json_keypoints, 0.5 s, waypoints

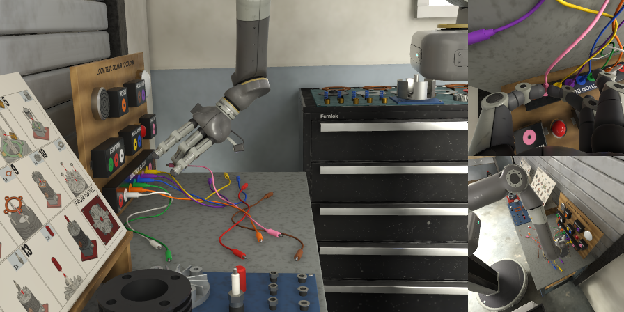R 714 -92 72, 64 33 -69, -12 94 33, 2, tips 0 -14 158, 30 95 176, 0 11 162, -30 95 176. Base. Camera 275 1131 411, 22 -94 -24, -97 -22 -3
{"arm": {"points": [636.7, -131.0, 154.7, 715.2, -102.2, 67.9, 712.5, -81.2, 75.3], "thumb": [0.0, -14.4, 158.5], "index": [30.3, 95.1, 175.8], "middle": [0.0, 11.3, 161.6], "ring": [-30.3, 94.9, 176.4]}, "base": [0.0, 0.0, 0.000]}

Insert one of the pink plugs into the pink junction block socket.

{"arm": {"points": [675.3, -131.3, 150.5, 750.0, -93.6, 63.9, 745.8, -75.3, 70.5], "thumb": [0.0, 8.5, 141.1], "index": [30.3, 95.1, 175.9], "middle": [0.0, -25.7, 128.6], "ring": [-30.3, 95.7, 175.9]}, "base": [0.1, 0.0, 0.000]}
